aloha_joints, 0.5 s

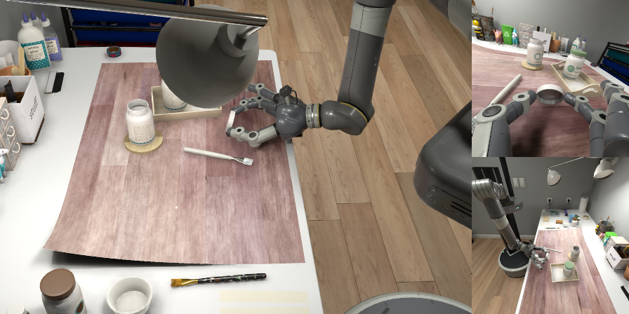R joints 23 73 6 112 -24 -91 100, 659 26 781, 83 51 -22, 54 -82 16, 51, tips 0 -39 176, 30 100 174, 0 35 178, -30 101 173. Torso joints 777. Camera -70 826 1607, 51 -55 -66, -73 -68 0
[0.410, 1.280, 0.101, 1.955, -0.425, -1.581, 1.741, 0.33, 0.000, -0.039, 0.176, 0.030, 0.100, 0.174, 0.000, 0.035, 0.178, -0.030, 0.101, 0.173, 0.777]

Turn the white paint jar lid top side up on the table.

[0.407, 1.286, 0.088, 1.959, -0.423, -1.576, 1.720, 0.23, 0.000, -0.034, 0.175, 0.030, 0.100, 0.174, 0.000, 0.029, 0.177, -0.030, 0.101, 0.173, 0.777]
